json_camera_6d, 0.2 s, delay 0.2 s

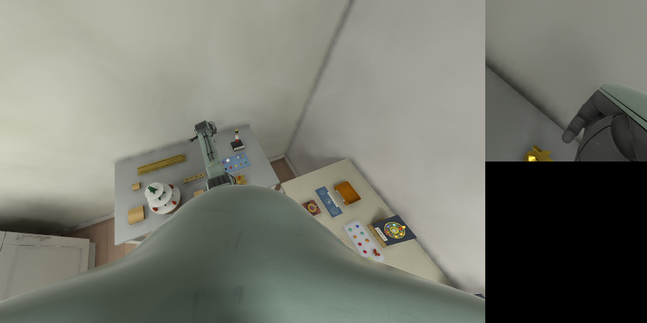R -198 -156 1056, 20 43 88, -27 -84 47, 20, tips 19 30 149, 20 84 150, 8 52 90, -14 48 79. Base. Camera 1718, 0 -49 -87
{"arm": {"position": [-0.198, -0.156, 1.056], "rotation": [-0.941, 0.335, 0.051, -0.272, -0.837, 0.475], "gripper": 0.020, "thumb": [0.019, 0.030, 0.149], "index": [0.020, 0.084, 0.150], "middle": [0.008, 0.052, 0.090], "ring": [-0.014, 0.048, 0.079]}, "base": [0.000, 0.000, 0.000]}

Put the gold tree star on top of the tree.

{"arm": {"position": [-0.207, -0.138, 1.083], "rotation": [-0.939, 0.341, 0.048, -0.279, -0.836, 0.473], "gripper": 0.007, "thumb": [0.019, 0.039, 0.149], "index": [0.020, 0.076, 0.150], "middle": [0.007, 0.053, 0.089], "ring": [-0.013, 0.048, 0.079]}, "base": [0.000, 0.000, 0.000]}
